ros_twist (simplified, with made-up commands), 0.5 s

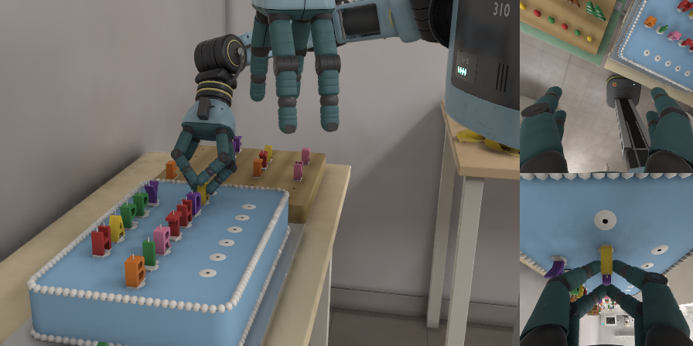R 497 -157 977, 24 54 -81, -92 40 0, 8, tips 18 -12 129, 19 13 130, -19 5 128, -19 -5 128. L 452 224 1185, 0 0 -100, 0 -100 0, 112, tips 19 66 131, 19 -66 131, -19 -66 131, -19 66 131. Base. Camera 603 815 1314, -19 -93 -31, -98 20 1

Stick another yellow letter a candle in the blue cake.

right_twist: {linear: {x: -0.002, y: -0.005, z: 0.053}, angular: {x: 0.00, y: 0.00, z: 0.00}}
right_gripper: {position: 0.017}
right_thumb: {thumb_x: 0.000, thumb_y: -0.023, thumb_z: 0.005}
right_index: {index_x: 0.000, index_y: 0.032, index_z: 0.010}
right_middle: {middle_x: 0.000, middle_y: 0.026, middle_z: 0.009}
right_ring: {ring_x: 0.000, ring_y: -0.026, ring_z: 0.009}
left_twist: {linear: {x: 0.000, y: 0.000, z: 0.000}, angular: {x: 0.00, y: 0.00, z: 0.00}}
left_gripper: {position: 0.112}
left_thumb: {thumb_x: 0.000, thumb_y: 0.000, thumb_z: 0.000}
left_index: {index_x: 0.000, index_y: 0.000, index_z: 0.000}
left_middle: {middle_x: 0.000, middle_y: 0.000, middle_z: 0.000}
left_ring: {ring_x: 0.000, ring_y: 0.000, ring_z: 0.000}
cmd_vel: {linear: {x: 0.000, y: 0.000}, angular: {z: 0.000}}
